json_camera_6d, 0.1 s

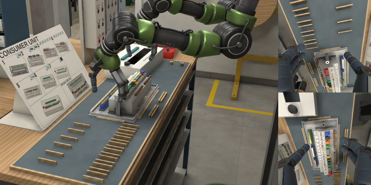R 6 -154 1438, -2 91 42, 95 14 -27, 75, tips 0 -46 146, 12 46 147, -12 46 147. L -101 0 1158, -1 90 43, -83 -24 50, 96, tips 0 57 145, 12 -56 147, -12 -56 147. Base. Camera 1509, 1 -91 -41
{"right": {"position": [0.006, -0.154, 1.438], "rotation": [0.309, -0.390, 0.867, 0.951, 0.142, -0.275], "gripper": 0.075, "thumb": [0.000, -0.046, 0.146], "index": [0.012, 0.046, 0.147], "middle": [-0.012, 0.046, 0.147]}, "left": {"position": [-0.101, 0.000, 1.158], "rotation": [-0.551, 0.354, -0.756, -0.835, -0.239, 0.496], "gripper": 0.096, "thumb": [0.000, 0.057, 0.145], "index": [0.012, -0.056, 0.147], "middle": [-0.012, -0.056, 0.147]}, "base": [0.000, 0.000, 0.000]}

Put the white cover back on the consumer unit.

{"right": {"position": [0.007, -0.155, 1.441], "rotation": [0.309, -0.388, 0.868, 0.951, 0.142, -0.275], "gripper": 0.075, "thumb": [0.000, -0.046, 0.146], "index": [0.012, 0.046, 0.147], "middle": [-0.012, 0.045, 0.147]}, "left": {"position": [-0.100, -0.003, 1.160], "rotation": [-0.551, 0.353, -0.756, -0.834, -0.239, 0.497], "gripper": 0.096, "thumb": [0.000, 0.057, 0.146], "index": [0.012, -0.056, 0.147], "middle": [-0.012, -0.056, 0.147]}, "base": [0.000, 0.000, 0.000]}
